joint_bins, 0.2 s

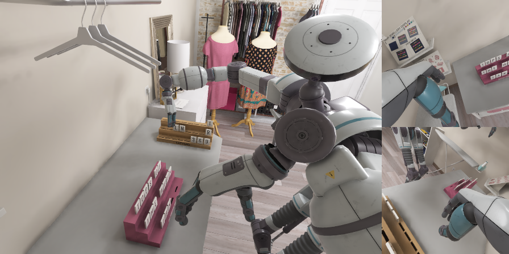R joints 109 72 -94 82 121 -82 -96, 644 -530 208, 2 -10 -99, -19 98 -10, 24, tips 22 36 153, 30 80 154, 6 79 155. L joints 34 79 30 140 85 -98 44, 459 380 496, -1 -1 -100, -100 1 1, 119, tips 21 14 152, 30 -130 154, 6 -130 154. Torso joints 458. Base. Camera 529 699 894, -1 -87 -50, -100 -2 5

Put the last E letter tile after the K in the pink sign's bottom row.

130 132 126 105 132 129 126 52 128 128 128 128 128 128 128 128 128 129 129 128 128 129 128 128 255 128 128 128 128 128 128 128 128 128 127 128 128 128
